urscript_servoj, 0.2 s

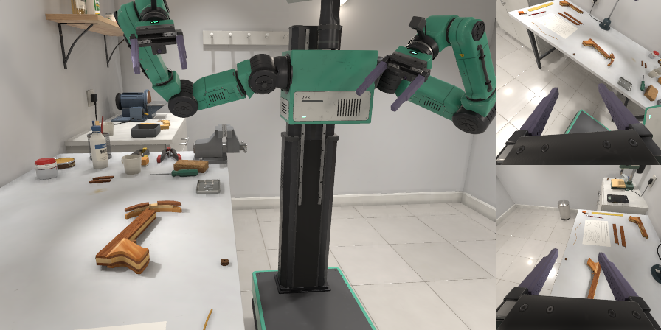R joints -30 65 83 101 -84 90 -15, 384 -444 360, 81 16 -57, 13 -99 -9, 80. L joints 46 47 -17 127 -87 86 17, 353 29 291, 28 -71 -65, -76 -57 30, 80. Torso joints 672. Camera 1118 -331 363, -96 8 -28, 8 100 0
servoj([-0.5291, 1.1262, 1.4473, 1.7597, -1.4607, 1.5658, -0.2566]) # right
rq_move(0) # right
servoj([0.8098, 0.8282, -0.3039, 2.2243, -1.5164, 1.4991, 0.3036]) # left
rq_move(0) # left
set_torso([0.672])

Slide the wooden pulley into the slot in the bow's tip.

servoj([-0.5293, 1.1274, 1.4464, 1.7588, -1.4605, 1.5657, -0.2556]) # right
rq_move(128) # right
servoj([0.8132, 0.8276, -0.3052, 2.2220, -1.5154, 1.5012, 0.3042]) # left
